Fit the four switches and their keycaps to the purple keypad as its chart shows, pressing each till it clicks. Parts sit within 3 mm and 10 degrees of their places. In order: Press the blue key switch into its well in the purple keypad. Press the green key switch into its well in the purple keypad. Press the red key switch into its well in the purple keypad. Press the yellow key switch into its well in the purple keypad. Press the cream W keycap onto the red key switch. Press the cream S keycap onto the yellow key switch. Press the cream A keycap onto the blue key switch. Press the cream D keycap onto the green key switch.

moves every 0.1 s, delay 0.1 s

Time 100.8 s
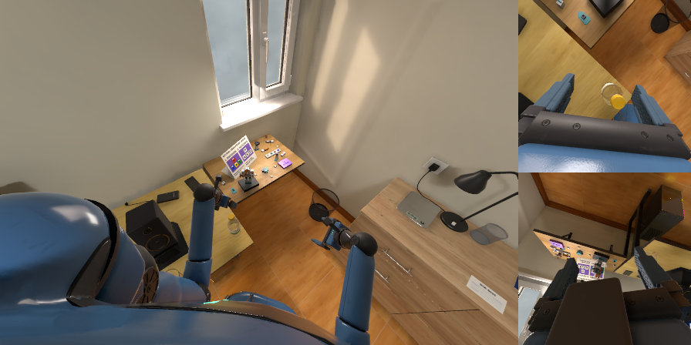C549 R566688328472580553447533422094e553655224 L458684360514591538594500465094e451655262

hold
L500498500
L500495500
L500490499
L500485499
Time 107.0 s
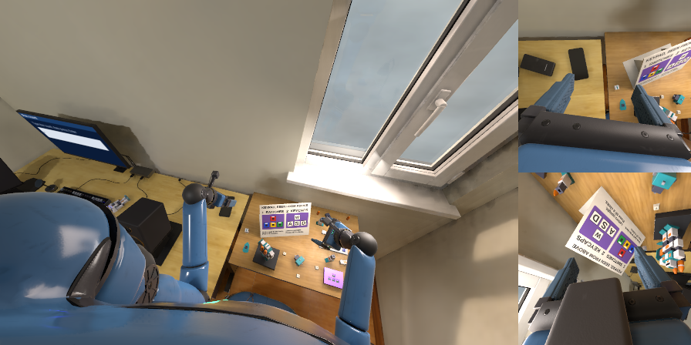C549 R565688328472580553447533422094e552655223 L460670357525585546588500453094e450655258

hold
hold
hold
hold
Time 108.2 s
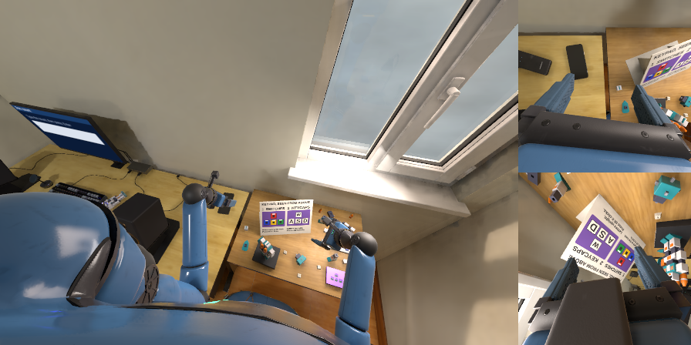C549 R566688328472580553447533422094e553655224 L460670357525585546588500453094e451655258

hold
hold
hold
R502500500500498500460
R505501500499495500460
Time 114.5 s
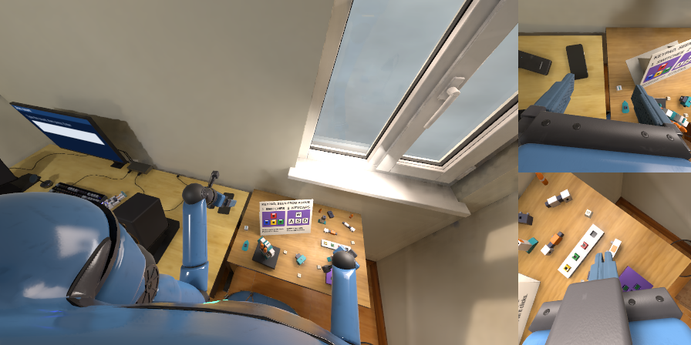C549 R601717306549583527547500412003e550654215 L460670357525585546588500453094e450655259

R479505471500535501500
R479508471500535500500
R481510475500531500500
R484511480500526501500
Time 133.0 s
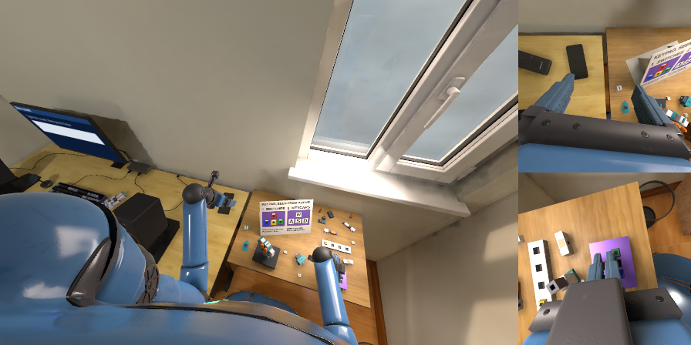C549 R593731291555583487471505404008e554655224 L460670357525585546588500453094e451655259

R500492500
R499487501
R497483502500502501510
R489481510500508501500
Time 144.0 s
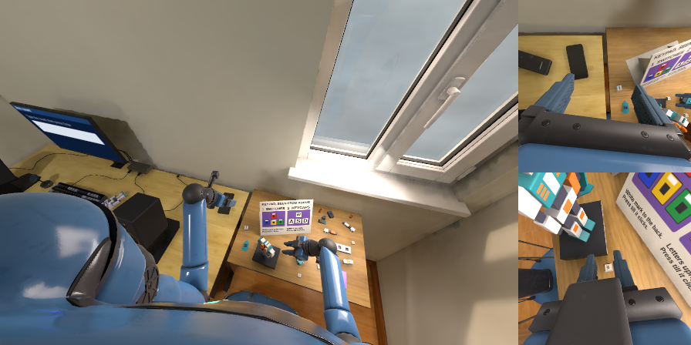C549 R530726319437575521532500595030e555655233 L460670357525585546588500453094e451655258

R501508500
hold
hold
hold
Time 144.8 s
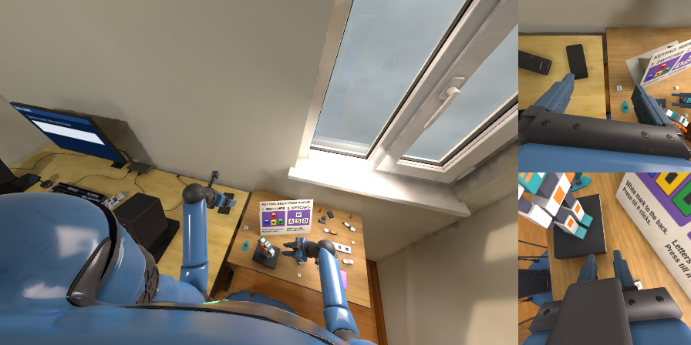C549 R530730320437574522533500595030e555655234 L460670357525585546588500453094e451655258

R500493500
R501488500
R504485502500499499500
R514485508499496496500
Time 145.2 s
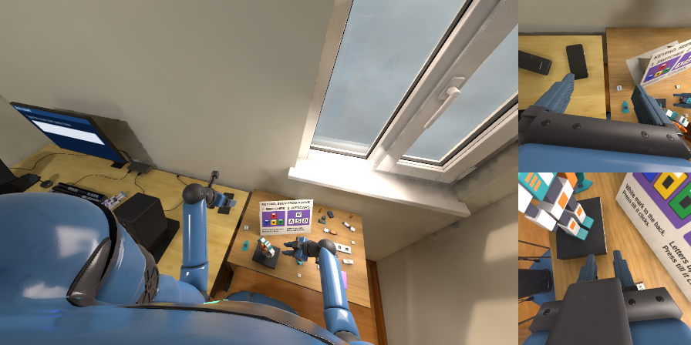C549 R531727320437575522533500595030e555655233 L460670357525585546588500453094e451655258

R523489514498492493500
R526500517497491491500
R525512516497492492500
R517516510499495495500
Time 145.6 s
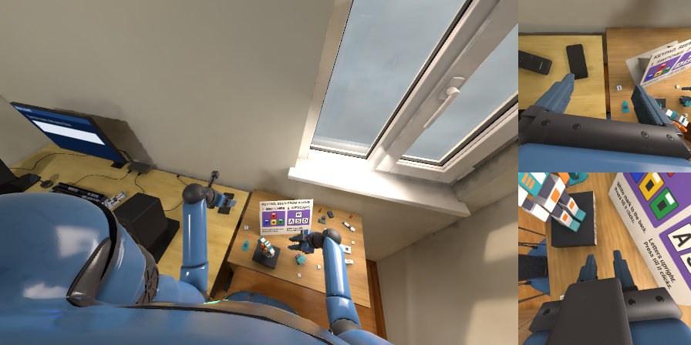C549 R539723325443581514523500597030e557654241 L460670357525585546588500453094e451655259

R507515503500498497500
R502511500
R500507500
hold
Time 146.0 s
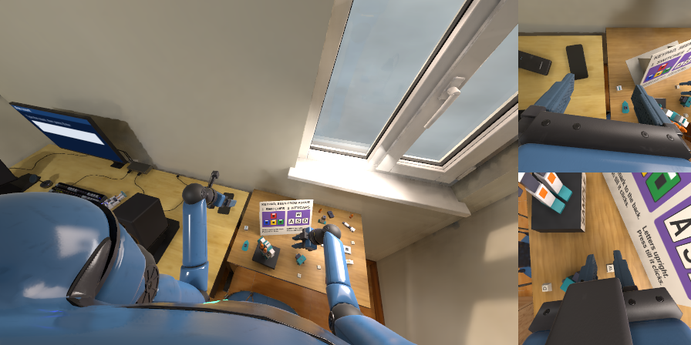C549 R544730327446584510518500598030e559653248 L460670357525585546588500453094e450655258

R500501500
hold
hold
R502502501
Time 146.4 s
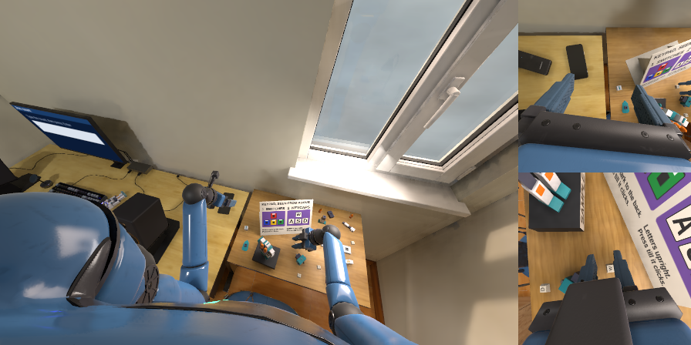C549 R544731327446584510519500598030e559653248 L460670357525585546588500453094e451655258

R503505502500502500500
R504507502
R504508502500501500500
R502507502500501499500
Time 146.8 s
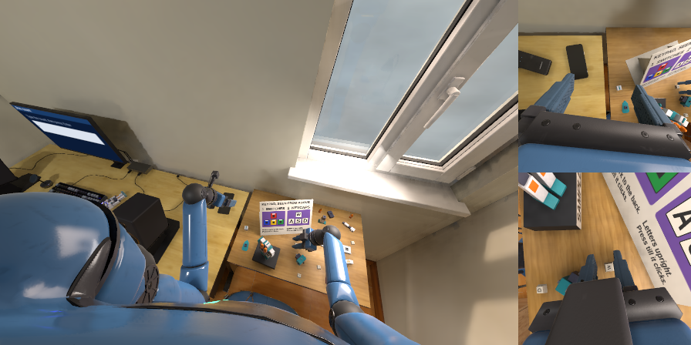C549 R545733328446584511520500598030e559652250 L460670357525585546588500453094e451655259

R501506501
R500505500
R500504499
hold
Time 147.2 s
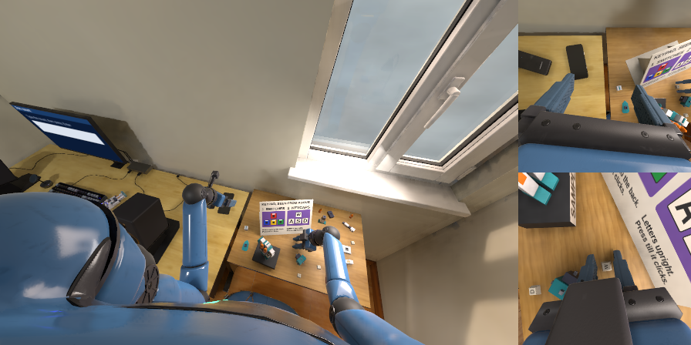C549 R546736329447584512521500598030e560652251 L460670357525585546588500453094e451655258

hold
R500500500500500500480
R500500500
hold
hold
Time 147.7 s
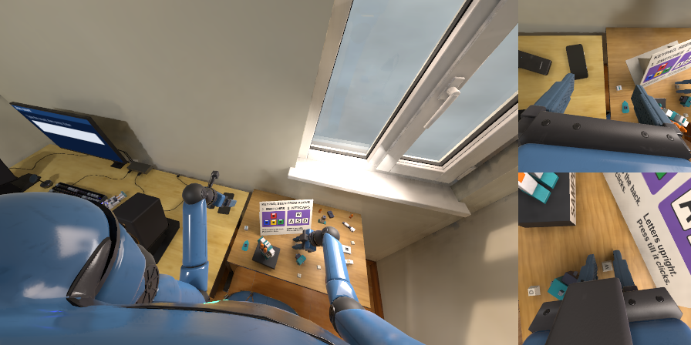C549 R546736328447584512521500598023e560652252 L460670357525585546588500453094e451655258

hold
hold
R500500500500500500495
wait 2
R500496500
R500492500500501500500
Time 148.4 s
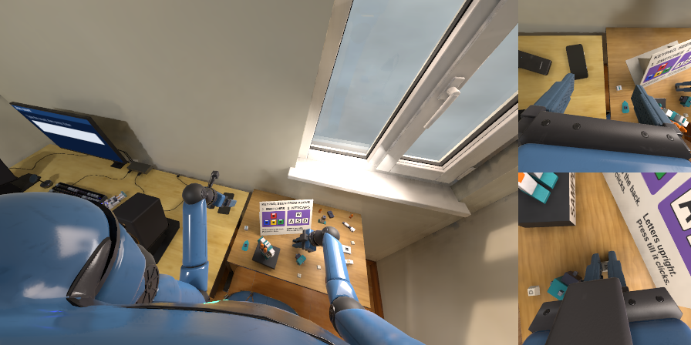C549 R546736329447584512521500598014e560652252 L460670357525585546588500453094e451655258

R502489499500505500500
R503487497500509501500
R506486496500515500500
R509487495499521499500
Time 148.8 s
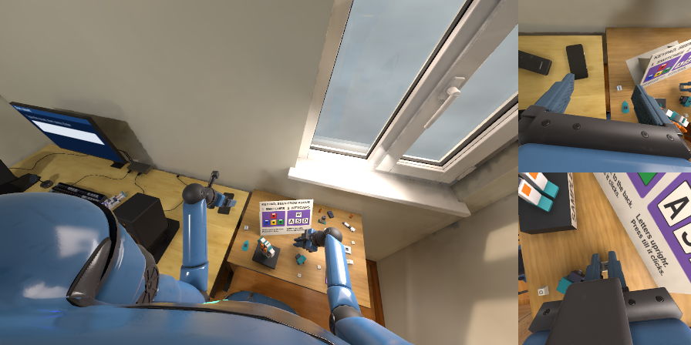C549 R547731328448584517531500595014e559653247 L460670357525585546588500453094e451655258

R512487494499528499500
R514487493499532498500
R516489492499534498500
R517491491498534498500
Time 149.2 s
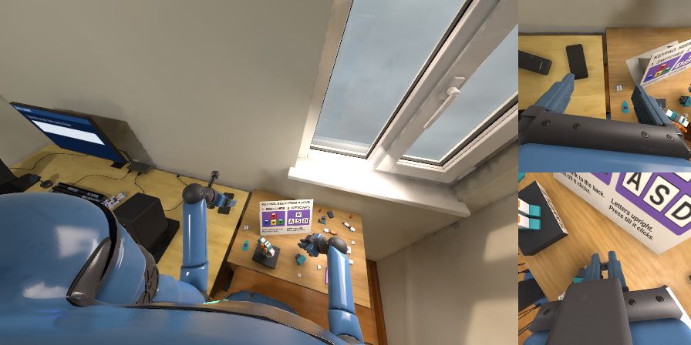C549 R553725325463586536569500572014e555655231 L460670357525585546588500453094e450655259

R518493490497534498500
R519495490497535498500
R520497488497535499500
R520497487498534500500
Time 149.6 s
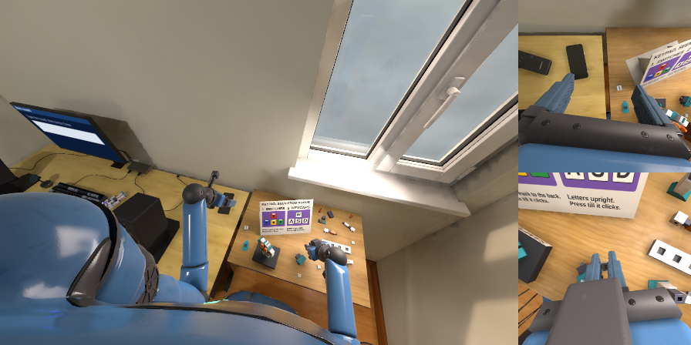C549 R561722321487588545596500527014e552655219 L460670357525585546588500453094e451655259

R520498486498534500500
R520498484499535500500
R521498483500535499500
R521499482500535499500
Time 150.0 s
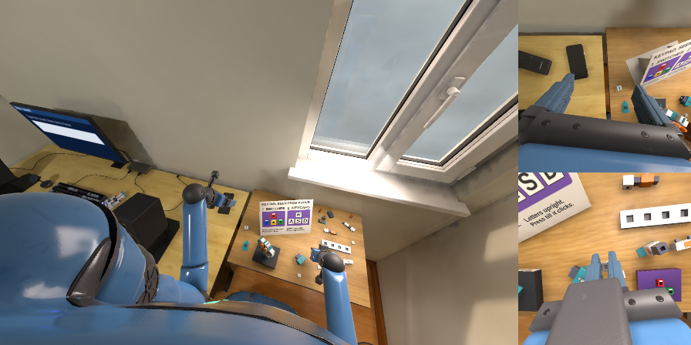C549 R570721314512589544597500474014e552653211 L460670357525585546588500453094e451655259

R520500482501535500500
R520500481502534499500
R520501481502534498500
R519502481501535498500
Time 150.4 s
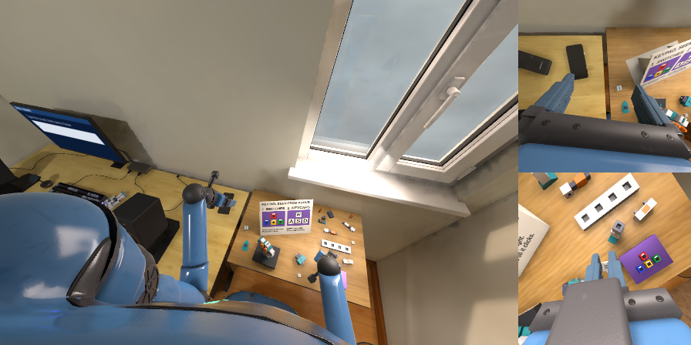C549 R579721305534588533570500429014e552653208 L460670357525585546588500453094e451655259

R518503482501535498500
R517504482501535497500
R516504483501534497500
R515505484500533497500
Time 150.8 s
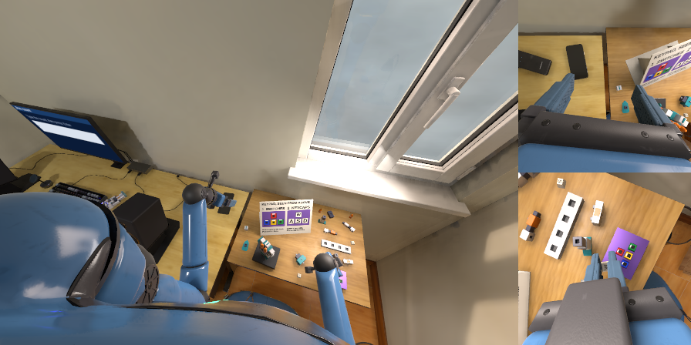C549 R587723297550586512524500403014e553654212 L460670357525585546588500453094e451655259

R512505487500530498500
R510505490500525499500
R507504492500518499500
R505504495500512499500
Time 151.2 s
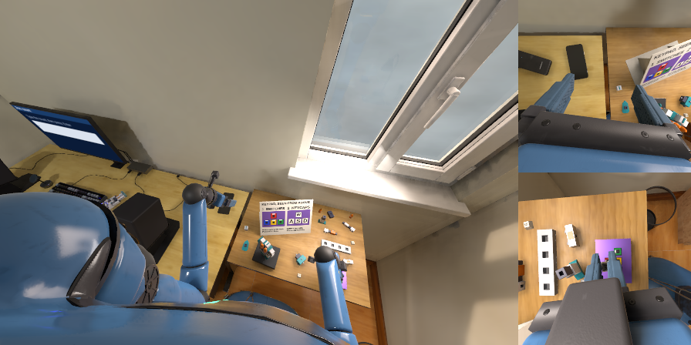C549 R593725292553585490482500402014e553655220 L460670357525585546588500453094e451655258

R503504497500507500500
R501504499500504500500
hold
hold
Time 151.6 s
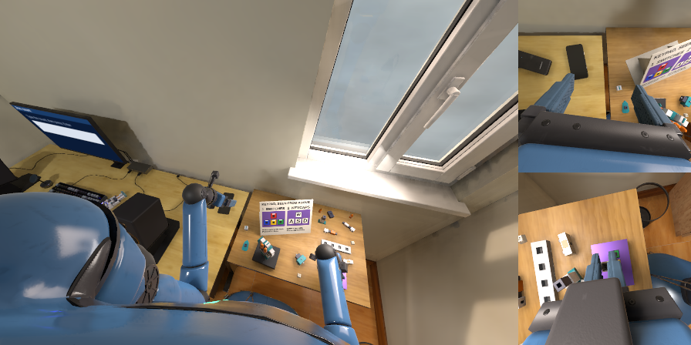C549 R594727291552584485472500404014e554655224 L460670357525585546588500453094e451655259

hold
R500502500502499499500
R500503499503499497500
R500504499502499498500
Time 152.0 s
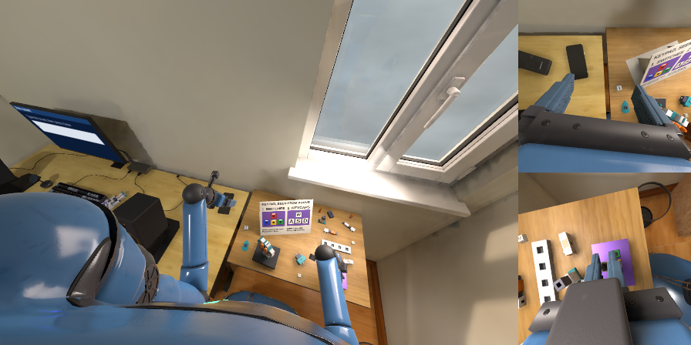C549 R594728291553584487473502404014e554655223 L460670357525585546588500453094e451655258

R500504500
R500504500
R500504500
R500504500
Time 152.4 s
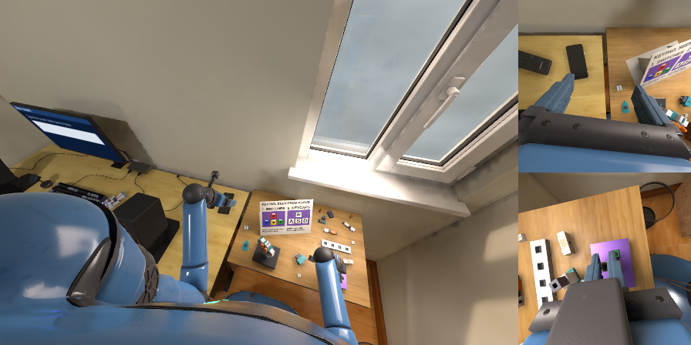C549 R594729291554583488474504404014e554655222 L460670357525585546588500453094e451655259

R500503500
R500503500
R500503500
R500503500
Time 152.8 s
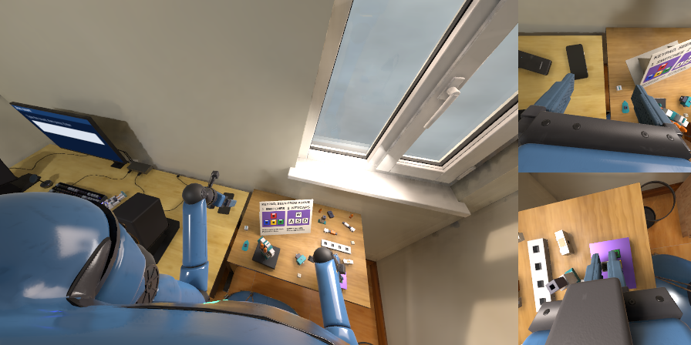C549 R594731291554583488474504404014e554655223 L460670357525585546588500453094e451655259

R500503500500500500500
R500503500
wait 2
R500499500
R500496500
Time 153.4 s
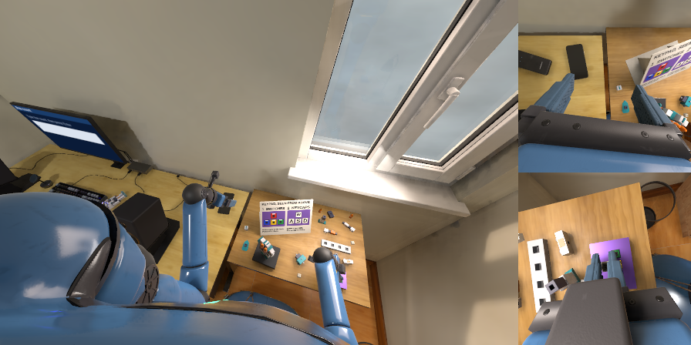C549 R594731291555583488473504404014e554655224 L460670357525585546588500453094e451655259

R500495500
R500497500500500500514
hold
hold
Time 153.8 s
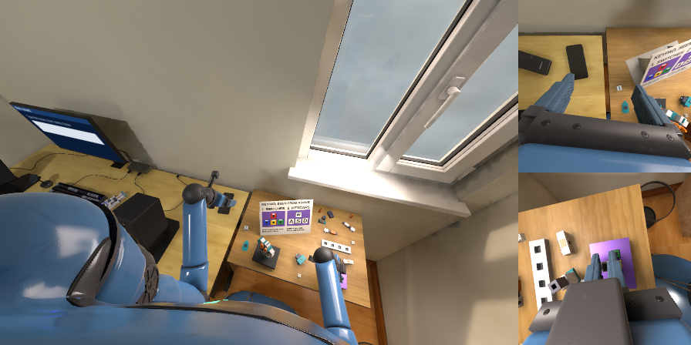C549 R594730291554583488474504404014e553655222 L460670357525585546588500453094e450655258

R500498500
R500499500500500500488
hold
hold
hold
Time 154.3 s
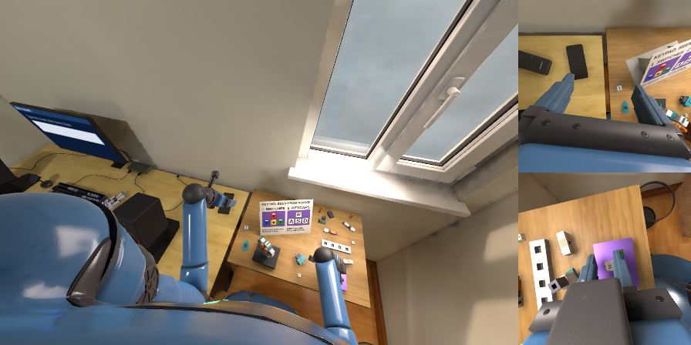C549 R594730291554583488474504404028e554655222 L460670357525585546588500453094e451655258

hold
hold
hold
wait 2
R500496501
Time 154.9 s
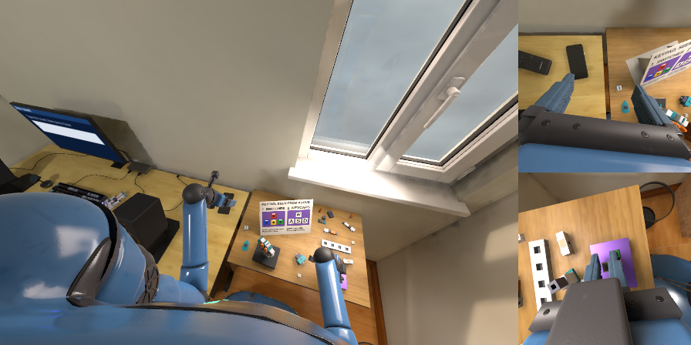C549 R594730291554583488474503404017e554655223 L460670357525585546588500453094e451655259

R500491501
R501486501500499500500
R503482503500496500514
R509480511500488501500
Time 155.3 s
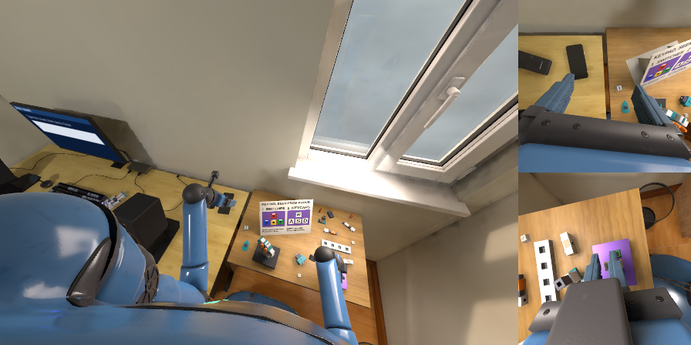C549 R594726291554583489474504403016e553655221 L460670357525585546588500453094e451655258

R516482519500478501500
R521486525499470502500
R524490530499466502500
R524494531499465502500
